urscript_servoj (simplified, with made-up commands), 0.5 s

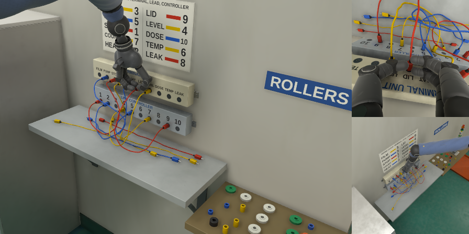R joints 110 25 -119 85 -62 4 46, 964 -147 214, 31 0 -95, -24 97 -8, 4, tips 0 -16 159, 15 9 160, -15 13 160. Torso joints 724. Base. Camera 163 -1105 697, 66 61 -43, 70 -72 5
servoj([1.9259, 0.4341, -2.0852, 1.4898, -1.0797, 0.0718, 0.8095])
rq_move(248)
set_thumb([0.000, -0.016, 0.159])
set_index([0.015, 0.009, 0.160])
set_middle([-0.015, 0.013, 0.160])
set_torso([0.724])
set_base([0.000, 0.000, 0.0000])

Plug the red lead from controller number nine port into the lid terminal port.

servoj([1.9246, 0.4377, -2.0813, 1.4934, -1.0816, 0.0688, 0.8095])
rq_move(255)
set_thumb([0.000, -0.002, 0.150])
set_index([0.015, -0.003, 0.153])
set_middle([-0.015, 0.002, 0.154])
set_base([0.000, 0.000, 0.0007])
